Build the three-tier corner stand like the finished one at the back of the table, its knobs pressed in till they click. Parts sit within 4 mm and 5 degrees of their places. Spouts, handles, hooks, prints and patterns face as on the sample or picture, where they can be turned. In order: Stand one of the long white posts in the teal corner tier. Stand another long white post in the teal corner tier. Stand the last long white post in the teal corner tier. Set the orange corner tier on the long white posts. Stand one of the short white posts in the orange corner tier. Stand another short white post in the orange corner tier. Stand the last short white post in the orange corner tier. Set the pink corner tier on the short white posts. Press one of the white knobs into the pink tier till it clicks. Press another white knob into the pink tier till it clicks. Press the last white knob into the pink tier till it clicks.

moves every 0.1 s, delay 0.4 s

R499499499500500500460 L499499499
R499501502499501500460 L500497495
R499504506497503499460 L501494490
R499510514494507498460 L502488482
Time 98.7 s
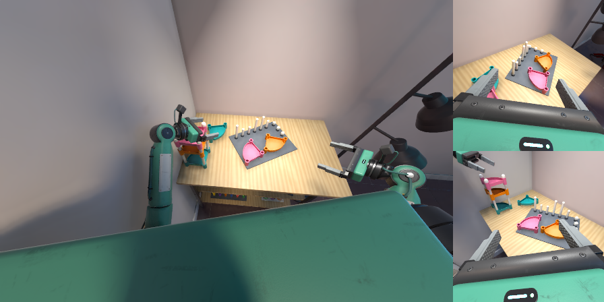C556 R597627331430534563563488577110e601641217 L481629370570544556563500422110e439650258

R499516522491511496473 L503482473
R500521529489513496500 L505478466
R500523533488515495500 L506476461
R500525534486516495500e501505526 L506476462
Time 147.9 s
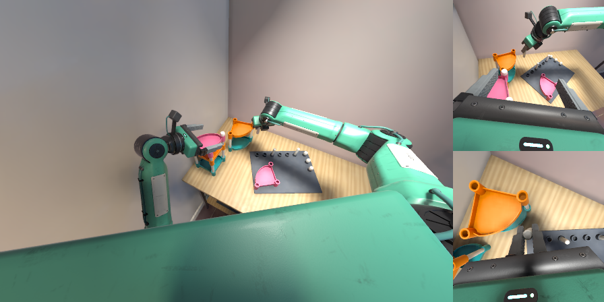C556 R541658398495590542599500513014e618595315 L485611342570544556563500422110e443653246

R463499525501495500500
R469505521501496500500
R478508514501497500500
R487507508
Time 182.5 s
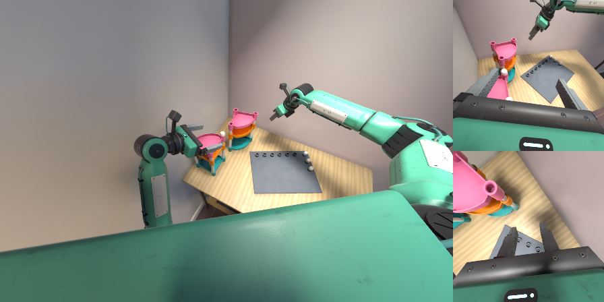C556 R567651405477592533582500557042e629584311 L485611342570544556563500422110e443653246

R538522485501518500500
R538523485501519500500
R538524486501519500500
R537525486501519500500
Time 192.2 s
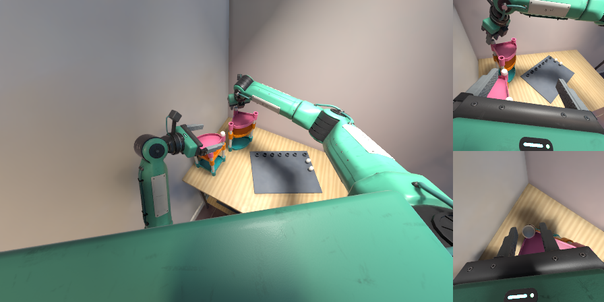C556 R512648424489590542596499527042e584592334 L485611342570544556563500422110e443653246

R507481495500501500500
R515481492500503500500
R526486487500504501500
R536494482500506501500
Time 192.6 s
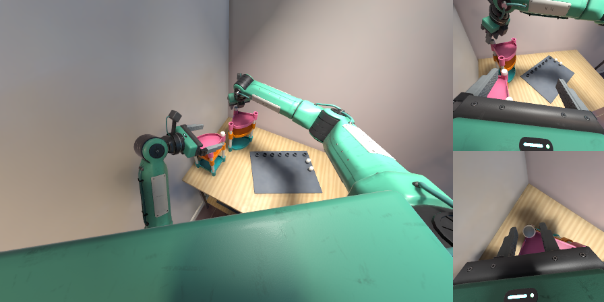C556 R512646424489590542596499527042e585591335 L485611342570544556563500422110e443653246

R544503478500507500500
R546508477499508500500e538500482
R546513477499508500500
R545514478500508500500
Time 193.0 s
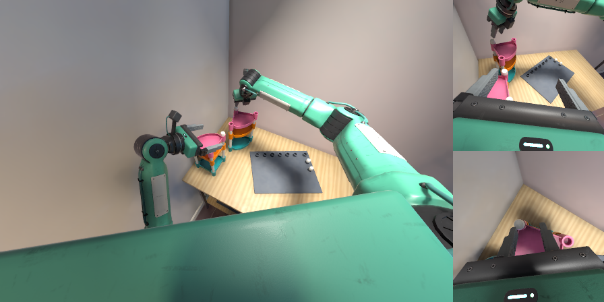C556 R520639420490590543598500522042e592589333 L486611342570544556563500422110e443653246

R545515478500508500500
R545516478499508500500
R545518477499508500500
R545519477500509500500
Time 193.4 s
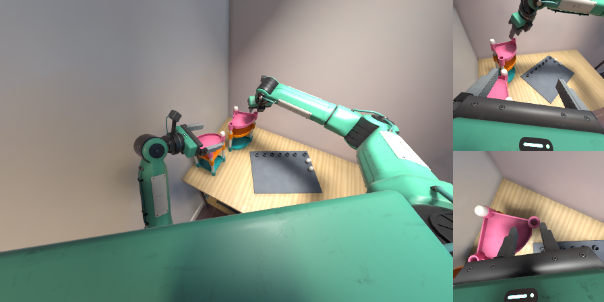C556 R540643411496590543599500510042e609589325 L485611342570544556563500422110e443653246

R544519478500509500500
R544519479499508500500
R543520479499508500500
R543521478500508500500
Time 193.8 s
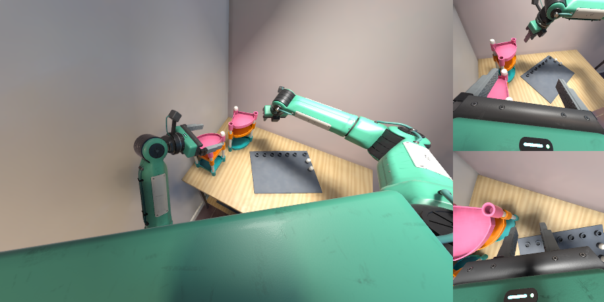C556 R560651401501590543600500498042e624590313 L485611342570544556563500422110e443653246

R543522478500508500500e518493478
R543523479500508500500
R542524479500508500500
R541525479500508500500
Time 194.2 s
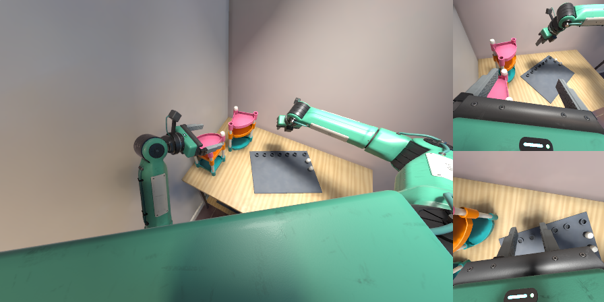C556 R577659394505591542599500487042e634589302 L485611342570544556563500422110e443653246

R541525480500509500500
R540527480499509500500
R539529480499508500500
R537530481500508500500
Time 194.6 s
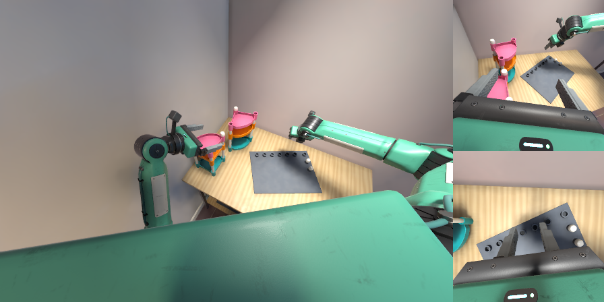C556 R598671384511591541596501473042e642587292 L485611342570544556563500422110e442653246

R533530483500507500500
R527528486500506499500
R519522490500505499500
R510515493500503500500
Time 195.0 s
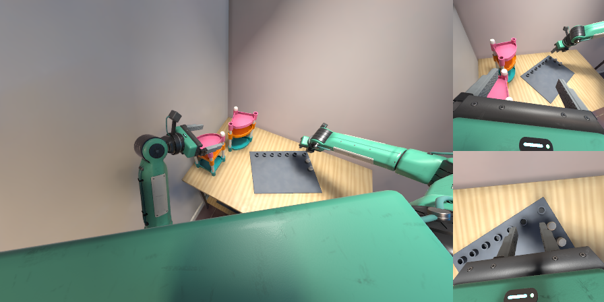C556 R613682377515591538593501462042e646586285 L485611342570544556563500422110e442653246

R504506496
R501501498
R500498499
hold
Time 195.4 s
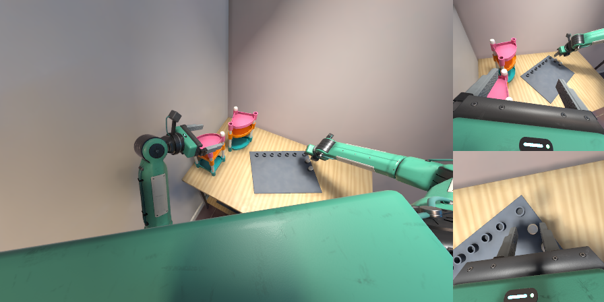C556 R626696371519591537588500453042e646589282 L485611342570544556563500422110e442653246

R499500499
R500508500e496505506
R500517500500500499500e493509507
R499519500
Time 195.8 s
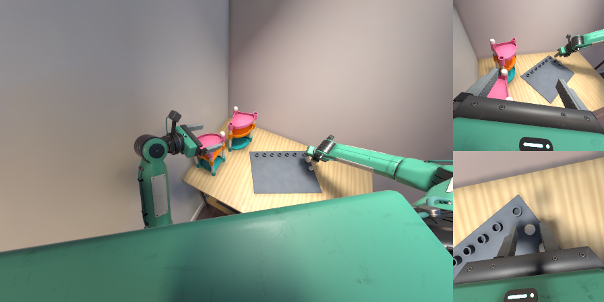C556 R627697370519591537588500453042e646590282 L485611342570544556563500422110e442653246

R498516499
R500508499
hold
hold
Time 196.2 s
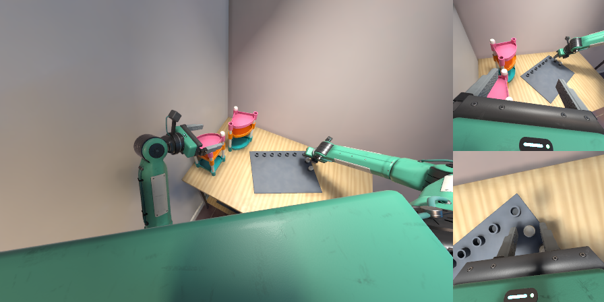C556 R627702371520591536588500453042e644591283 L485611342570544556563500422110e442653247

R499499499501500500460
R499499499501500500460
R499499499500500500463
R499498499
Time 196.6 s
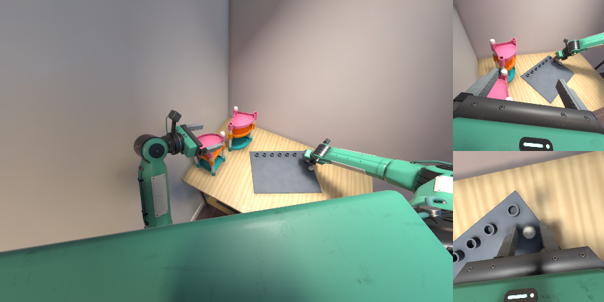C556 R627705371520591536588500453042e643594284 L485611342570544556563500422110e442653246

hold
hold
R500491499
R499483499
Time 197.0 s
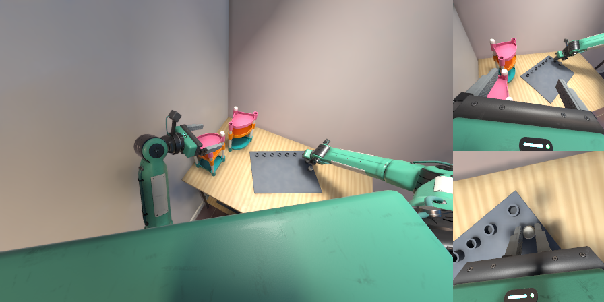C556 R627706371520591537588500453023e643595284 L485611342570544556563500422110e442653246

R498476499
R495472498
R487470500500498500500
R478470503500496500500
R467471505500494500500
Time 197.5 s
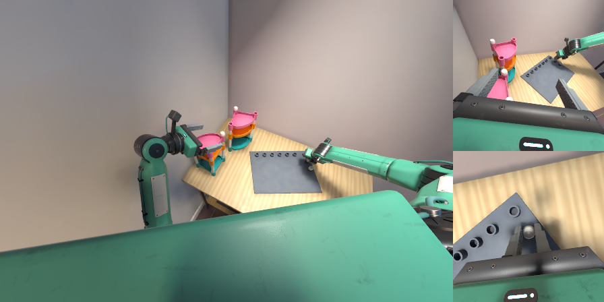C556 R627702371520591537588500453023e644593283 L485611342570544556563500422110e442653246

R459472506500491500500
R455473507500490500500
R454474506500490500500e494500513
R452475506500491500500e492502515
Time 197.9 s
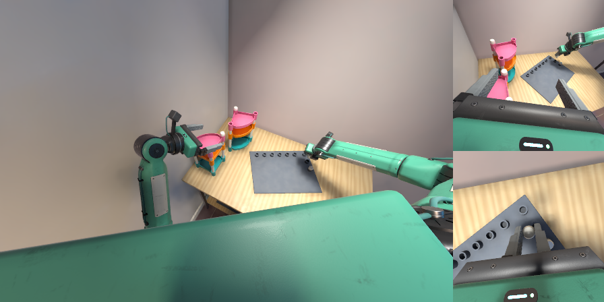C556 R622690372519591538590500455023e647587282 L485611342570544556563500422110e442653247

R452475507500490500500e490504516
R452475507500490500500e489505517
R452476507500490500500
R452476507500490500500
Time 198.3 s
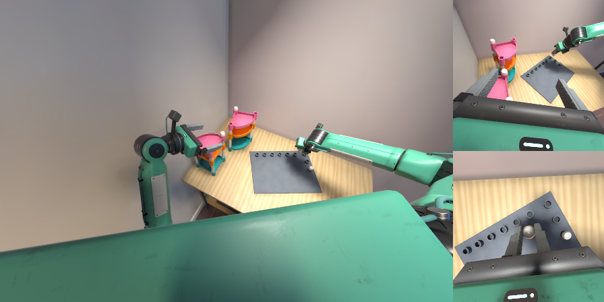C556 R606680374514591539594500466023e646586285 L485611342570544556563500422110e442653246

R452476507500491500500
R451477506500491500500
R451477506500490500500
R451477507500490500500e478504526
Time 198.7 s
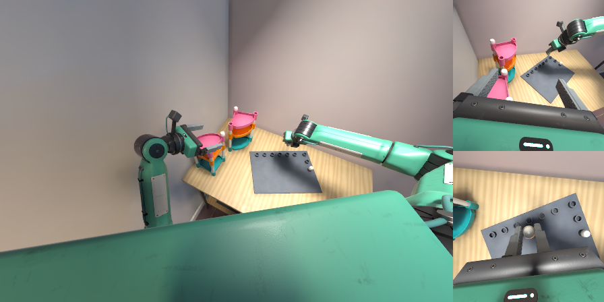C556 R583669378507591541599500483023e641588292 L485611342570544556563500422110e442653246

R451478507500490500500e476503527
R450479507500490500500e474503526
R450479507500490500500
R450480506500490500500
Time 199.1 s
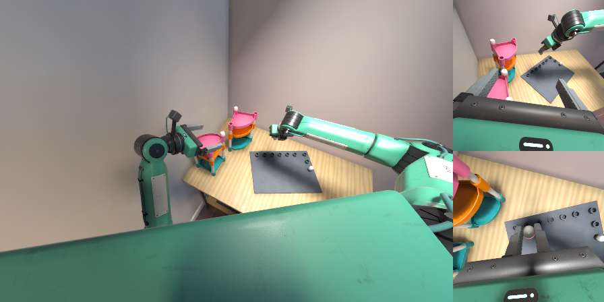C556 R565660381502591542600500495023e634591301 L485611342570544556563500422110e443653246

R450481506500490500500
R450482507501491500500
R450483507501491500500
R452487506500491500500
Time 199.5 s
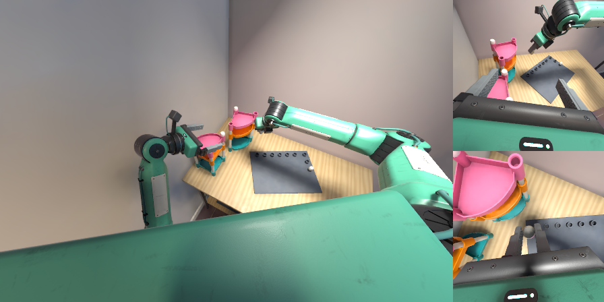C556 R542650385495591541599500512023e623593312 L485611342570544556563500422110e443653246

R457490505500492500500
R468494503500495500500e476497514
R480498501500497500500
R490498500
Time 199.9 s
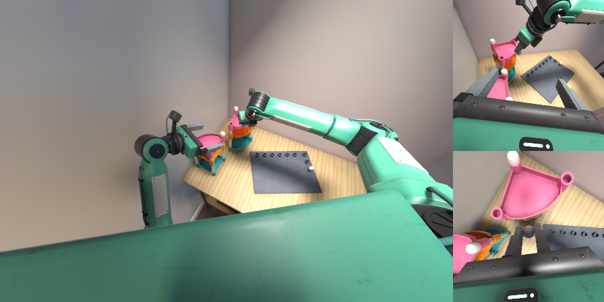C556 R520643388489591541596500527023e609594323 L485611342570544556563500422110e443653246

hold
R500499499
hold
hold
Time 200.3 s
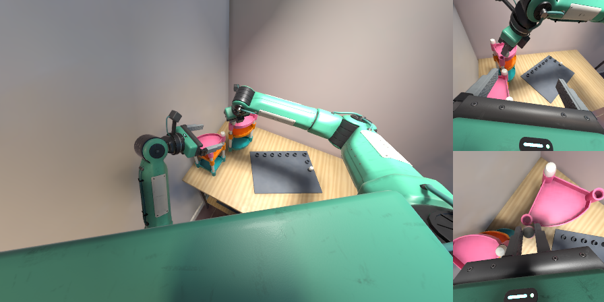C556 R506640390486591539594499535023e599593329 L485611342570544556563500422110e443653246

hold
R498500504
R496501509
R495502511
R496502510
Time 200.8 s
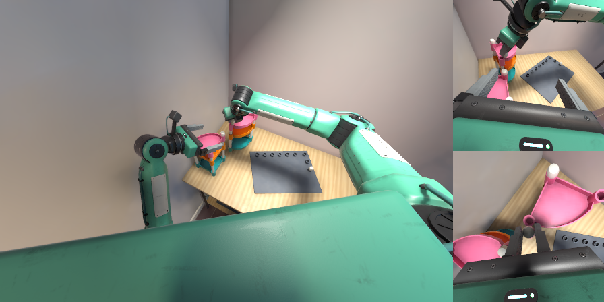C556 R506640390486591539594500535023e598593329 L485611342570544556563500422110e443653246

R498504506
R499506501
R500509498
R499509498
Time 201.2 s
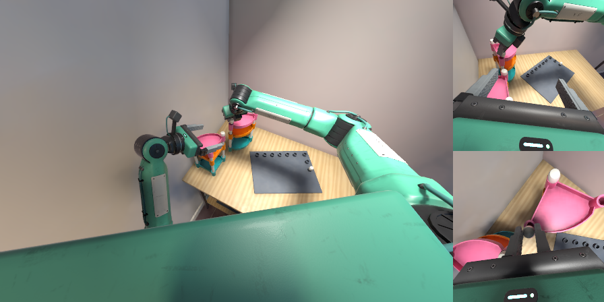C556 R504641394486591539594500535023e596593330 L485611342570544556563500422110e443653246

R499511499
R500512499
R500513499
R501515498
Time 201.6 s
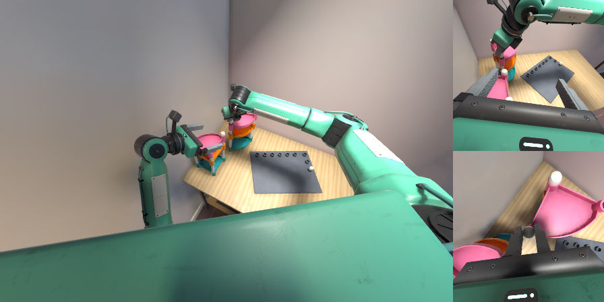C556 R504644396486591539594500535023e595594330 L485611342570544556563500422110e443653246

R502521499
R502526500
R502527500498500499500
R503527500
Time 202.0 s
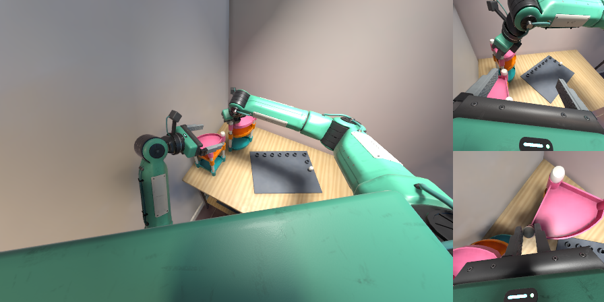C556 R504648396485591540594500535023e594596330 L485611342570544556563500422110e443653247

hold
hold
R503513499
R502502498
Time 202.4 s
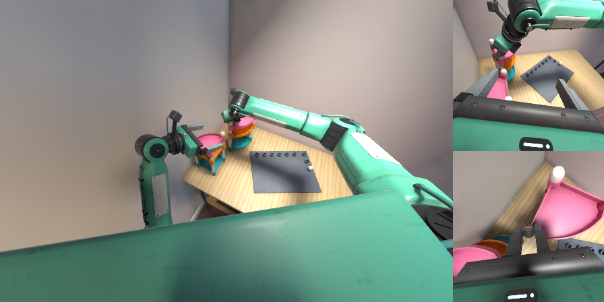C555 R503648398485590542594500535023e594597332 L485611343570544556563500422110e443653249

R501499499
R500499498499500499519
hold
R500499497500500500500
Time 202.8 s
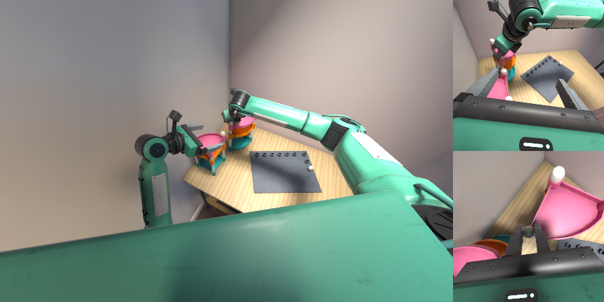C555 R504648397485590541594500535023e594596331 L485611343570544556563500422110e443653248

hold
hold
hold
hold
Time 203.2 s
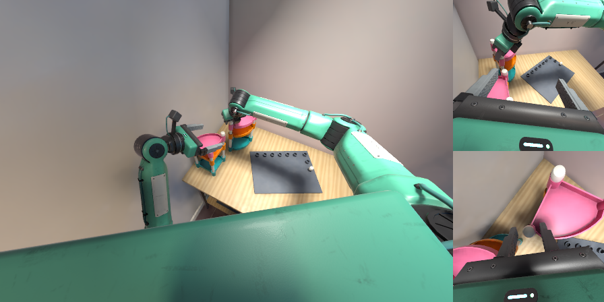C556 R504647395486591539594500535042e594596329 L485611342570544556563500422110e443653246

R499494498
R501488498
R506485497500501500500
R513487495500502500500
R525495491500504500500
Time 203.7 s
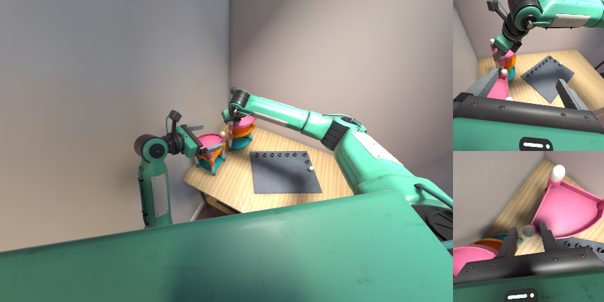C556 R504647395485591539594500535042e594596329 L485611342570544556563500422110e443653246

R536504488500506500500
R543511486500508500500
R546515485500510500500
R547517484500510500500
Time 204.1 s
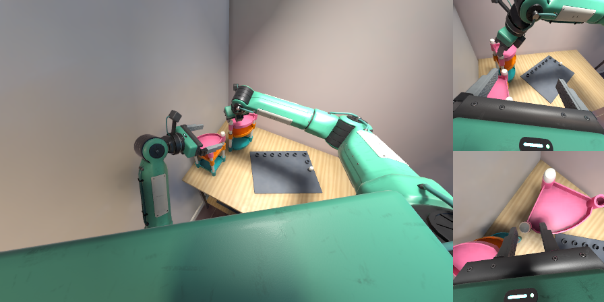C556 R507643394486591539594500534042e597594329 L485611342570544556563500422110e443653246

R547517484500510500500e534498476
R547518484500510500500
R547518484500510500500
R547519484500510500500
